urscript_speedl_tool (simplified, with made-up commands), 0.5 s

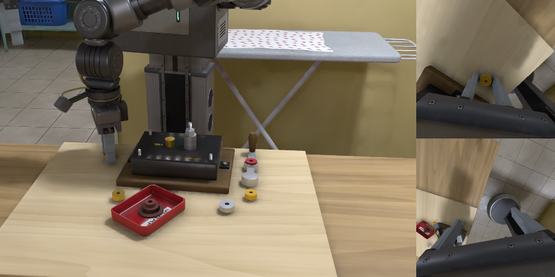R -417 253 1002, 0 100 -1, -48 1 88, 110. L -211 487 896, 0 100 0, -34 0 94, 33. Base. Camera 1390, 0 45 89, 100 -1 0

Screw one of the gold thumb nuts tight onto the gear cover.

right: speedl(in_tool([0.000, 0.000, 0.000, 0.00, 0.00, 0.00]), a=5)
right: rq_move(0)
left: speedl(in_tool([0.001, 0.000, -0.004, 0.00, 0.00, 0.00]), a=5)
left: rq_move(255)
set_base([0.000, 0.000, 0.000])
